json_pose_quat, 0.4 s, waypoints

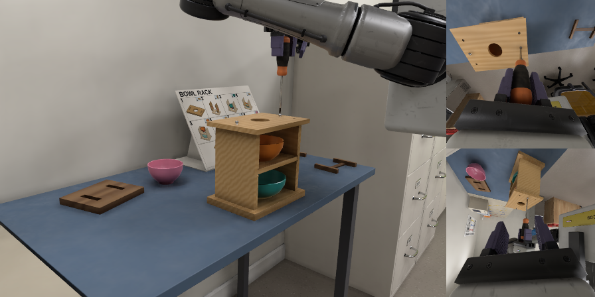R 461 -195 406, -11 67 -74, -90 -38 -21, 50. L 382 26 393, 0 0 -100, -41 -91 0, 29. Base. Camera -71 915 368, 57 -79 -24, -81 -59 1
{"right": {"position": [0.461, -0.195, 0.406], "rotation": [0.275, -0.796, 0.485, 0.235], "gripper": 0.050}, "left": {"position": [0.382, 0.026, 0.393], "rotation": [0.001, 0.978, -0.207, 0.003], "gripper": 0.029}, "base": [0.000, 0.000, 0.000]}

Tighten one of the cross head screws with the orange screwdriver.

{"right": {"rotation": [0.276, -0.796, 0.484, 0.235]}, "left": {"position": [0.382, 0.025, 0.393], "rotation": [-0.001, 0.972, 0.237, 0.002], "gripper": 0.000}}
